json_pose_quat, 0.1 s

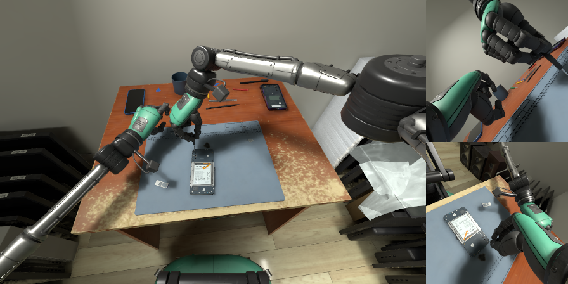R 480 62 843, -3 -20 -98, -40 90 -17, 0, tips 17 37 124, 21 50 122, 4 48 119, -9 33 67, -19 34 62. L 578 161 825, 73 -24 -63, -54 37 -76, 10, tips 17 -29 107, 18 -65 108, 7 -44 74, -10 -41 65, -21 -40 59. Base. Head 0 44. Camera 148 0 1259, 60 0 -80, 0 -100 0
{"right": {"position": [0.480, 0.062, 0.843], "rotation": [0.037, 0.204, -0.974, 0.094], "gripper": 0.000, "thumb": [0.017, 0.037, 0.124], "index": [0.021, 0.050, 0.122], "middle": [0.004, 0.048, 0.119], "ring": [-0.009, 0.033, 0.067], "little": [-0.019, 0.034, 0.062]}, "left": {"position": [0.578, 0.161, 0.825], "rotation": [0.281, -0.461, 0.777, -0.323], "gripper": 0.010, "thumb": [0.017, -0.029, 0.107], "index": [0.018, -0.065, 0.108], "middle": [0.007, -0.044, 0.074], "ring": [-0.010, -0.041, 0.065], "little": [-0.021, -0.040, 0.059]}, "base": [0.000, 0.000, 0.000], "head": [0.003, 0.766]}

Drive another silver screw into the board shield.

{"right": {"rotation": [0.042, 0.148, -0.984, 0.091], "thumb": [0.016, 0.044, 0.122], "index": [0.020, 0.047, 0.121], "middle": [0.005, 0.046, 0.118], "ring": [-0.009, 0.032, 0.068], "little": [-0.019, 0.033, 0.063]}, "left": {"rotation": [0.281, -0.462, 0.777, -0.322]}, "head": [0.004, 0.766]}
